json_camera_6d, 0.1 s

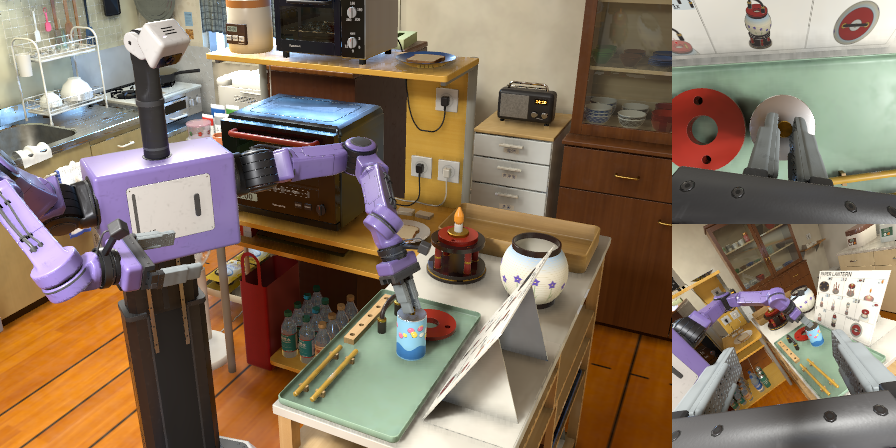R -277 54 1265, 77 -13 62, 58 53 -61, 94. L 177 194 1674, 32 94 10, -69 30 -66, 15. Base. Camera 1000, -2 -91 -41
{"right": {"position": [-0.277, 0.054, 1.265], "rotation": [0.252, -0.838, -0.484, 0.585, 0.531, -0.614], "gripper": 0.094}, "left": {"position": [0.177, 0.194, 1.674], "rotation": [0.649, -0.140, -0.748, -0.691, 0.305, -0.656], "gripper": 0.015}, "base": [0.000, 0.000, 0.000]}

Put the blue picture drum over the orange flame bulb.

{"right": {"position": [-0.278, 0.054, 1.265], "rotation": [0.251, -0.838, -0.485, 0.584, 0.531, -0.614], "gripper": 0.094}, "left": {"position": [0.177, 0.190, 1.673], "rotation": [0.649, -0.141, -0.748, -0.690, 0.305, -0.656], "gripper": 0.000}, "base": [0.000, 0.000, 0.000]}
